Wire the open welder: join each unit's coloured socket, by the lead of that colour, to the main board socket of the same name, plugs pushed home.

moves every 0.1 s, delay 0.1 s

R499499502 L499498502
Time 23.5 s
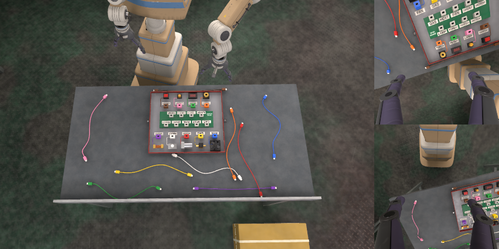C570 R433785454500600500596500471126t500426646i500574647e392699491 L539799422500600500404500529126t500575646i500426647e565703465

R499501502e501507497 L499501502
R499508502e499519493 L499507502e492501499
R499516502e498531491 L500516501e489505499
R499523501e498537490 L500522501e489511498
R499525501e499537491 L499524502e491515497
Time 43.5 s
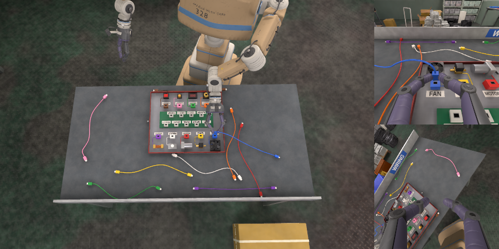C570 R424787443482581444448541575027t500477646i500521647e414727530 L538843366500547412400496498008t500510646i500486647e578771428

L503506497499500500500e501508501
L501504498e498505502
L501503499e498504502
L501503499e499503501
L502503500
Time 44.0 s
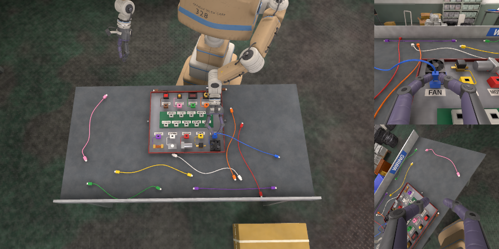C570 R424787443482581444448541575027t500477646i500521647e414727530 L539846364500545411400496498008t500510646i500486647e579773429

L501504501
L501506501t500486493i500523489
L501508501t500483492i500527487e501508501
L501509500t500481490i500531484e503508500
L501509500t500479489i500534481e502508501
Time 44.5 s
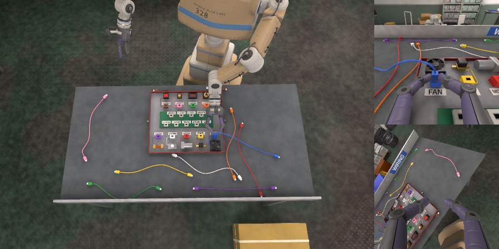C570 R424787443482581444448541575027t500477646i500521647e414727530 L539847364500544410400496498008t500509645i500485646e579775429

Lt500477487i500537478e501506501
Lt500476486i500539477
hold
hold
R504500499500501499500 L501502501t500487494i500521491
R506502498500503498500 L501499501t500501500i500501500
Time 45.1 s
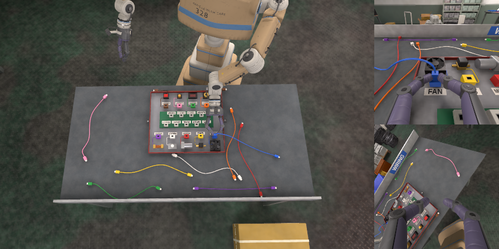C570 R424787443482581444448541575027t500477646i500521647e415727530 L539848364500544410400497498007t500509645i500486646e580776429

R507503497500504497500 L501499501t500502500i500498500
R508504497500505496500 L502498500t500504500i500497500
R509505497500505495500 L503498501t500510500i500493500
R510505497500505495500 L503496502t500512501i500493500
R510504497500505495500 L502486509502500500500t500508501i500496500
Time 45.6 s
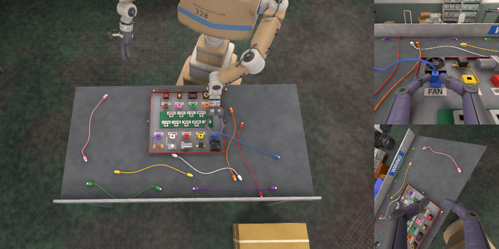C570 R428791441483582446458544579027t500477646i500521647e416726526 L539848364500545411400496498020t500517645i500480647e580775428

R509504496500505495500 L502474517504500500500i500499500
R509505496500505495500 L503463523509500501500i500501500
R509506496500505496500 L506454525514500501500e514464491
R509505496500505496500 L519452519515500504500e527451488
R509504496499505495500 L534455511514500508500e547442490
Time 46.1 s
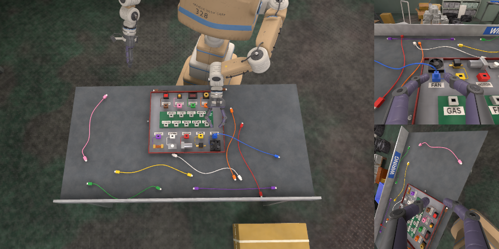C570 R432794438485584447469547583027t500477646i500521647e417726521 L540832373497558419400494499028t500522646i500478647e589759423

R510505496499505495500 L544460506513500510500e559442495
R509505496500505496500 L547464505511499510500e565454502
R508504496500506496500 L547463506510497511500e569467508
R508505496500506496500 L546462507510496511500
R508505496500505496500 L545462509510495510500
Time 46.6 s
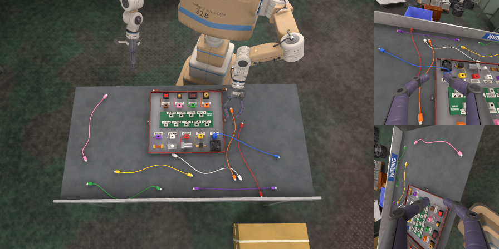C570 R436798436487585449482549585027t500477646i500521647e418727516 L563812377486572432403476494028t500522646i500478647e624737425

R508505496500505495500 L544461510510494509500
R508505497499505495500 L543462511510494509500
R507505496499505496500 L542463512509494509500e547489530
R506504497500504497500 L536468511508494508500e537490528
R505502498500503497500 L526476508506496506500
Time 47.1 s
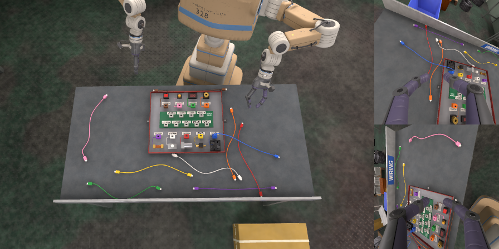C570 R440801433489585449493550586027t500477646i500521647e419728513 L583795382480578441409463481028t500522646i500478647e648733437

L514486505504497503500
hold
hold
hold
hold
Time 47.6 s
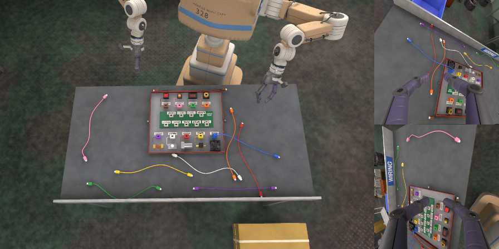C570 R441802432490586450497550586027t500477646i500521647e420728512 L590789384478581445412459475028t500522646i500478647e654732442

hold
hold
L499498502
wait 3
B500500502
B502499507
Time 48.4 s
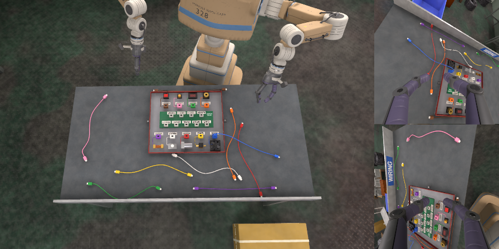C570 R441802432490586450497550586027t500477646i500521647e420728511 L590789384478581445412459475028t500522646i500478647e654732442

B504497516
B506496524
B509495532
B511494540
B512492548
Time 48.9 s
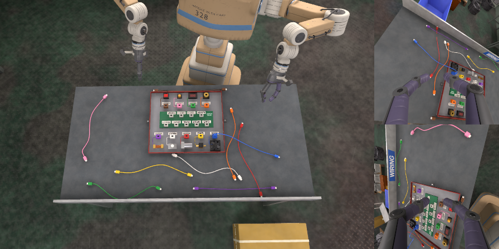C570 R446801422494586449490550586027t500477646i500521647e418728496 L599789386483581443415459468028t500522646i500478647e658732450

B514491555
B516490561
B518490567
B519490570
B521489577
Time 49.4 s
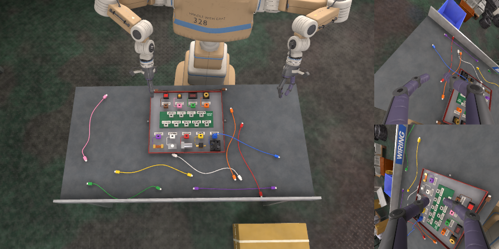C570 R464802395506586449471550581027t500477646i500521647e420728460 L620788394496581441424459450028t500522646i500478647e665732471

B521488580
B521487580
B522487584
B523487585
B523488585
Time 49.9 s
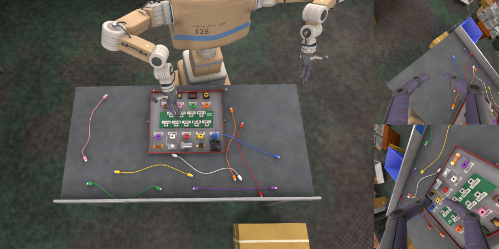C570 R496801367521586453448550569027t500477646i500521647e436728415 L646788413514581442442459429028t500522646i500478647e665732500

B522488582
B522488581
B521488578
B520489575
B519489571
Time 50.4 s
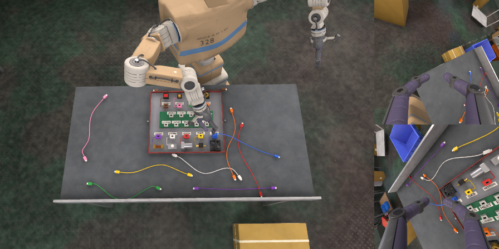C570 R536802350534586461430550550027t500477646i500521647e463728378 L665788438530581449466459415028t500522646i500478647e658732527

B517490564
R499499501 B515491559
B514492553
B512493546
B510493540
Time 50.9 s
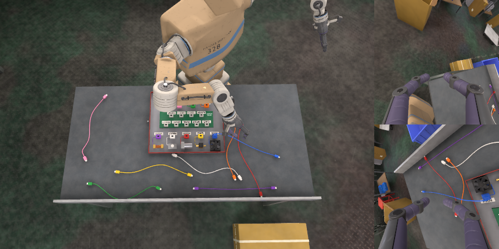C570 R568802345541586470420550533027t500477646i500521647e489728357 L674788460541581457486459410028t500522646i500478647e647732544

B508495531
B506496522
B503498513
B501499506
hold
